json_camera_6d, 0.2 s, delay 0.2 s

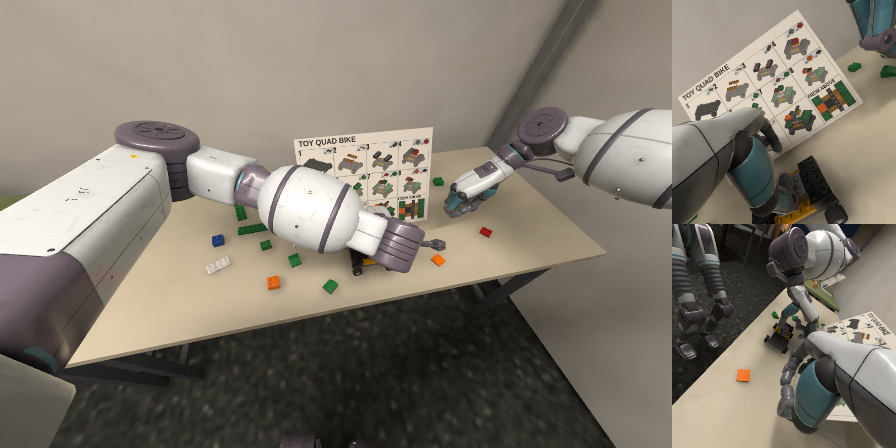R 347 -29 640, 0 63 78, -99 13 -10, 0, tips 23 49 132, 30 66 135, 9 55 79. L 111 42 659, -1 49 87, 14 86 -48, 23, tips 24 -28 133, 25 -88 135, 9 -54 92. Base. Head 6 51. Camera 605, 0 -63 -77
{"right": {"position": [0.347, -0.029, 0.640], "rotation": [0.163, 0.767, -0.620, -0.987, 0.128, -0.101], "gripper": 0.000, "thumb": [0.023, 0.049, 0.132], "index": [0.030, 0.066, 0.135], "middle": [0.009, 0.055, 0.079]}, "left": {"position": [0.111, 0.042, 0.659], "rotation": [0.990, -0.116, 0.081, 0.141, 0.865, -0.482], "gripper": 0.023, "thumb": [0.024, -0.028, 0.133], "index": [0.025, -0.088, 0.135], "middle": [0.009, -0.054, 0.092]}, "base": [0.000, 0.000, 0.000], "head": [0.109, 0.885]}

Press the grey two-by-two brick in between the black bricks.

{"right": {"position": [0.347, -0.029, 0.640], "rotation": [0.163, 0.767, -0.620, -0.987, 0.128, -0.101], "gripper": 0.000, "thumb": [0.025, 0.060, 0.126], "index": [0.031, 0.057, 0.129], "middle": [0.009, 0.056, 0.080]}, "left": {"position": [0.111, 0.046, 0.665], "rotation": [0.990, -0.117, 0.081, 0.142, 0.863, -0.484], "gripper": 0.022, "thumb": [0.024, -0.028, 0.134], "index": [0.026, -0.088, 0.135], "middle": [0.009, -0.054, 0.093]}, "base": [0.000, 0.000, 0.000], "head": [0.109, 0.885]}
